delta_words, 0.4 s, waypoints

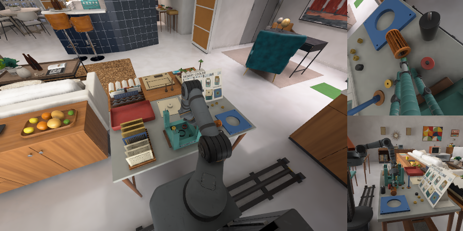R 256 824 644, 62 75 24, 40 -4 -92, 37. Base. Camera 853, 0 74 67, 100 0 0

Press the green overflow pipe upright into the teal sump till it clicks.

R down 4 tipaway 0 open 1 B500500500
